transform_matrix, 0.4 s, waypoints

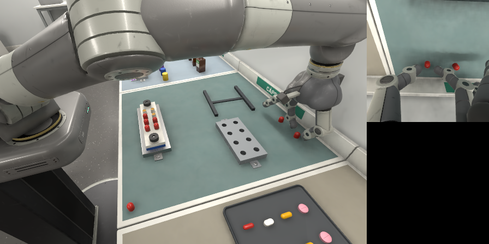R 772 -196 37, 10 0 -99, 4 100 0, 27, tips 0 -26 176, 30 124 157, 0 24 178, -30 120 161. Base. Camera 361 -472 407, 18 74 -65, 96 -28 -6
matrix: -0.994 0.043 0.104 0.772 0.043 0.999 -0.003 -0.196 -0.104 0.002 -0.995 0.037; gripper: 0.027; thumb: 0.000 -0.026 0.176; index: 0.030 0.124 0.157; middle: 0.000 0.024 0.178; ring: -0.030 0.120 0.161
base: 0.000 0.000 0.000

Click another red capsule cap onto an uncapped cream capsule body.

matrix: -0.994 0.043 0.105 0.772 0.043 0.999 -0.002 -0.197 -0.105 0.002 -0.994 0.025; gripper: 0.013; thumb: 0.000 -0.019 0.176; index: 0.030 0.125 0.157; middle: 0.000 0.017 0.178; ring: -0.030 0.125 0.157
